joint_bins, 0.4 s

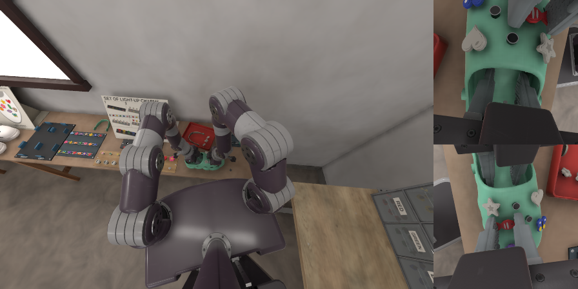R joints -18 31 51 106 -19 -29 -40, 343 -59 105, 25 25 -94, 95 -25 19, 24. L joints -15 68 9 100 -97 -25 5, 376 7 52, -13 -40 -91, -95 30 0, 30. Torso joints 822. Base. Head -13 61. Camera 7 -15 900, 47 -11 -87, -23 -97 0

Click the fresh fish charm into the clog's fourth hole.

128 127 129 129 129 127 127 0 128 128 128 128 129 128 127 82 128 128 128 128 128 128
